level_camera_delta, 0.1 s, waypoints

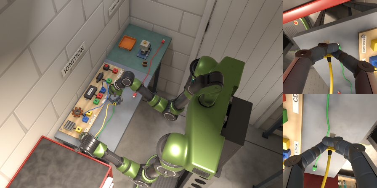R -85 1523 927, -5 99 -16, 100 5 -2, 1, tips 0 -12 144, 12 -5 141, -12 15 147. L -213 1522 621, 8 99 15, -71 -5 71, 0, tips 0 10 144, 12 7 140, -12 -17 146. Base. Camera 1631, 5 84 55, 100 -6 0

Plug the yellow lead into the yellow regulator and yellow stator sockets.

R478500486487499505499t500511496i500499500m500477489 L493500521513500493500t500474486i500513491m500537477 B500500500
